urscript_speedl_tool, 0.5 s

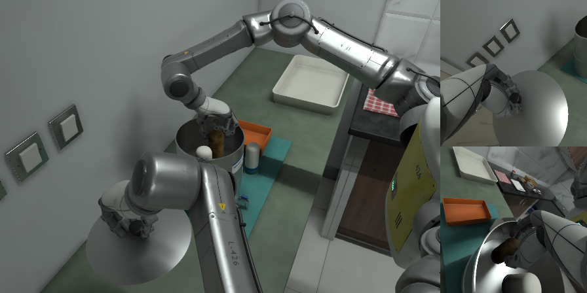R -7 669 842, 0 100 1, 97 0 26, 47, tips 13 18 134, 26 81 135, 7 83 135, -10 45 63. L -155 556 411, 0 100 0, 83 0 -56, 22, tips 15 -30 134, 25 -69 135, 7 -69 136, -11 -63 131. Base. Camera 1775, 0 65 76, 100 -1 0

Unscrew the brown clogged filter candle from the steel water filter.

speedl(in_tool([0.001, 0.000, 0.001, 0.01, 0.00, 2.03]), a=5) # right
rq_move(136) # right
set_thumb([0.000, -0.004, 0.000]) # right
set_index([0.000, -0.003, 0.000]) # right
set_middle([0.000, -0.007, 0.000]) # right
set_ring([0.000, -0.002, 0.008]) # right
speedl(in_tool([0.000, -0.001, 0.000, 0.00, 0.00, 0.00]), a=5) # left
rq_move(237) # left
set_thumb([0.000, -0.002, 0.000]) # left
set_index([0.000, 0.000, 0.000]) # left
set_middle([0.000, 0.000, 0.000]) # left
set_ring([0.000, 0.000, 0.000]) # left
set_base([0.000, 0.000, 0.000])
